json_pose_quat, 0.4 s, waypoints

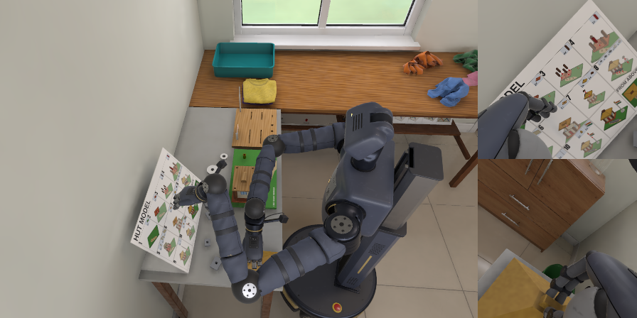R 319 302 78, 0 0 -100, -24 97 0, 7, tips 15 33 124, 23 56 125, 6 55 125, -9 40 59, -21 40 54. L 574 243 243, 0 0 -100, -100 0 0, 96, tips 15 12 123, 21 -106 124, 4 -106 125, -13 -107 122, -28 -104 102. Base. Camera 201 717 1187, 24 -59 -77, -94 -33 -4
{"right": {"position": [0.319, 0.302, 0.078], "rotation": [0.000, -0.123, 0.992, 0.000], "gripper": 0.007, "thumb": [0.015, 0.033, 0.124], "index": [0.023, 0.056, 0.125], "middle": [0.006, 0.055, 0.125], "ring": [-0.009, 0.040, 0.059], "little": [-0.021, 0.040, 0.054]}, "left": {"position": [0.574, 0.243, 0.243], "rotation": [0.001, 0.707, -0.707, 0.000], "gripper": 0.096, "thumb": [0.015, 0.012, 0.123], "index": [0.021, -0.106, 0.124], "middle": [0.004, -0.106, 0.125], "ring": [-0.013, -0.107, 0.122], "little": [-0.028, -0.104, 0.102]}, "base": [0.000, 0.000, 0.000]}

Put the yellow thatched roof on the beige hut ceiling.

{"right": {"position": [0.327, 0.280, 0.112], "rotation": [0.000, -0.070, 0.998, -0.001], "gripper": 0.000, "thumb": [0.016, 0.047, 0.120], "index": [0.022, 0.050, 0.123], "middle": [0.006, 0.048, 0.122], "ring": [-0.010, 0.042, 0.056], "little": [-0.021, 0.041, 0.051]}, "left": {"position": [0.574, 0.242, 0.243]}}
